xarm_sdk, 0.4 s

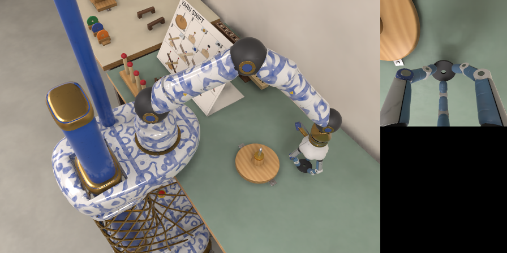R 459 -332 53, -1 1 -100, 81 -59 -1, 37, tips 0 -24 146, 23 14 146, -24 13 146. Base. Camera -178 -639 1103, 29 51 -81, 85 -52 -2
arm.set_servo_cartesian([458.8, -332.4, 52.5, -179.4, -0.1, 54.0])
arm.set_gripper_position(221)
arm.move_thumb(0.0, -24.5, 145.5)
arm.move_index(23.3, 13.9, 145.7)
arm.move_middle(-24.3, 13.2, 145.8)
base.move(0.0, 0.0, 0.0)

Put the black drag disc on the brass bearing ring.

arm.set_servo_cartesian([448.4, -322.7, 124.6, -179.3, -0.1, 54.0])
arm.set_gripper_position(134)
arm.move_thumb(0.0, -16.6, 142.6)
arm.move_index(13.5, 8.1, 141.8)
arm.move_middle(-13.7, 7.3, 141.7)
base.move(0.1, 0.0, 0.0)
